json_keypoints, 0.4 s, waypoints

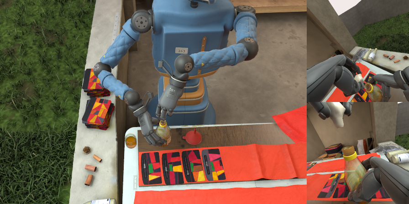R 591 -166 155, 13 75 -65, 98 -17 0, 60, tips 17 7 124, 27 82 125, 6 86 124, -16 82 120. L 591 -169 335, -1 -11 -99, -91 42 -4, 20, tips 16 -28 123, 25 -66 125, 6 -63 125, -13 -42 57. Camera 1230 -204 1283, -59 0 -81, 2 100 -2
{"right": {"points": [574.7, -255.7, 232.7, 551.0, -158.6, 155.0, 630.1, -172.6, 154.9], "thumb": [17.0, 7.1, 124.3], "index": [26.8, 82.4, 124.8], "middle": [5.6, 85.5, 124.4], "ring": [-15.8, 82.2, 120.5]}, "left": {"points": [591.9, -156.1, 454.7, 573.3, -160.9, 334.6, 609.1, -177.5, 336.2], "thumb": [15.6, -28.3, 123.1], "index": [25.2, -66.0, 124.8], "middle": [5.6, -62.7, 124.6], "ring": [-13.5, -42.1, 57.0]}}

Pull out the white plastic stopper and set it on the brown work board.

{"right": {"points": [574.8, -255.8, 233.6, 558.4, -160.0, 155.9, 622.9, -171.5, 155.8], "thumb": [20.1, 36.3, 121.5], "index": [26.0, 66.8, 122.9], "middle": [5.6, 76.0, 123.1], "ring": [-16.0, 80.2, 121.1]}, "left": {"points": [592.4, -156.0, 455.0, 580.4, -163.9, 335.2, 603.0, -174.3, 336.3], "thumb": [21.1, -63.7, 107.4], "index": [23.3, -46.1, 117.7], "middle": [5.6, -45.0, 116.0], "ring": [-13.3, -41.8, 57.1]}}
